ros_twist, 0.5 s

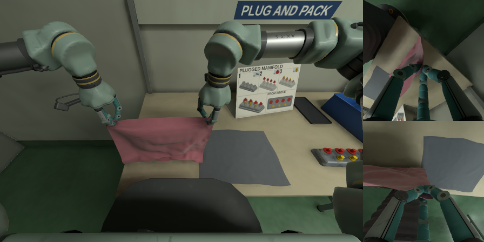R 417 -98 262, 0 0 -100, -40 -92 0, 0, tips 0 -6 148, 6 3 149, -9 5 149. L 414 251 261, -1 0 -100, 31 95 0, 0, tips 0 3 148, 8 -7 149, -7 -4 148. Base. Head 0 48. Camera 105 1 603, 67 0 -75, 0 -100 0

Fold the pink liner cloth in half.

right_twist: {linear: {x: 0.137, y: 0.001, z: -0.134}, angular: {x: 0.00, y: -0.01, z: 0.00}}
right_gripper: {position: 0.016}
right_thumb: {thumb_x: 0.000, thumb_y: 0.000, thumb_z: 0.000}
right_index: {index_x: 0.000, index_y: 0.000, index_z: 0.000}
right_middle: {middle_x: 0.000, middle_y: 0.000, middle_z: 0.000}
left_twist: {linear: {x: 0.137, y: 0.000, z: -0.135}, angular: {x: 0.00, y: -0.01, z: 0.00}}
left_gripper: {position: 0.013}
left_thumb: {thumb_x: 0.000, thumb_y: 0.000, thumb_z: 0.000}
left_index: {index_x: 0.000, index_y: 0.000, index_z: 0.000}
left_middle: {middle_x: 0.000, middle_y: 0.000, middle_z: 0.000}
cmd_vel: {linear: {x: 0.000, y: 0.000}, angular: {z: 0.000}}
head: {pan: 0.00, tilt: 0.00}
